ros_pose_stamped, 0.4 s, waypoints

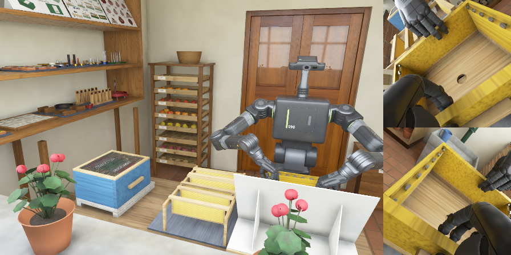R 434 -130 173, -1 0 -100, 2 100 0, 12, tips 15 32 124, 29 58 125, 5 58 125, -10 40 64, -21 39 57. L 500 111 174, 0 0 -100, 2 100 0, 12, tips 16 -34 124, 25 -60 125, 11 -61 124, -10 -40 62, -21 -40 55. Base. Camera 1683 -100 785, -91 -31 -27, -32 95 1
right_pose: {position: {x: 0.4339, y: -0.1300, z: 0.1733}, orientation: {x: -0.008, y: -1.000, z: 0.002, w: 0.003}}
right_gripper: {position: 0.0116}
right_thumb: {thumb_x: 0.0154, thumb_y: 0.0316, thumb_z: 0.1239}
right_index: {index_x: 0.0289, index_y: 0.0579, index_z: 0.1255}
right_middle: {middle_x: 0.0051, middle_y: 0.0584, middle_z: 0.1248}
right_ring: {ring_x: -0.0099, ring_y: 0.0402, ring_z: 0.0637}
right_little: {little_x: -0.0212, little_y: 0.0395, little_z: 0.0570}
left_pose: {position: {x: 0.4997, y: 0.1111, z: 0.1738}, orientation: {x: 0.008, y: 1.000, z: 0.001, w: 0.000}}
left_gripper: {position: 0.0115}
left_thumb: {thumb_x: 0.0161, thumb_y: -0.0340, thumb_z: 0.1237}
left_index: {index_x: 0.0246, index_y: -0.0605, index_z: 0.1252}
left_middle: {middle_x: 0.0108, middle_y: -0.0606, middle_z: 0.1243}
left_ring: {ring_x: -0.0099, ring_y: -0.0402, ring_z: 0.0617}
left_little: {little_x: -0.0210, little_y: -0.0401, little_z: 0.0554}
base: {forward: 0.0000, left: 0.0000, turn_left: 0.000}

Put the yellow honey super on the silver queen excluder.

right_pose: {position: {x: 0.4335, y: -0.1307, z: 0.1998}, orientation: {x: -0.007, y: -1.000, z: 0.003, w: 0.003}}
right_gripper: {position: 0.0000}
right_thumb: {thumb_x: 0.0202, thumb_y: 0.0701, thumb_z: 0.1042}
right_index: {index_x: 0.0193, index_y: 0.0366, index_z: 0.1155}
right_middle: {middle_x: 0.0050, middle_y: 0.0394, middle_z: 0.1145}
right_ring: {ring_x: -0.0099, ring_y: 0.0402, ring_z: 0.0602}
right_little: {little_x: -0.0208, little_y: 0.0399, little_z: 0.0538}
left_pose: {position: {x: 0.4993, y: 0.1117, z: 0.1999}, orientation: {x: 0.009, y: 1.000, z: 0.002, w: 0.001}}
left_gripper: {position: 0.0000}
left_thumb: {thumb_x: 0.0203, thumb_y: -0.0699, thumb_z: 0.1045}
left_index: {index_x: 0.0201, index_y: -0.0395, index_z: 0.1160}
left_middle: {middle_x: 0.0047, middle_y: -0.0406, middle_z: 0.1144}
left_ring: {ring_x: -0.0099, ring_y: -0.0407, ring_z: 0.0585}
left_little: {little_x: -0.0208, little_y: -0.0405, little_z: 0.0525}
base: {forward: 0.0000, left: -0.0002, turn_left: 0.000}
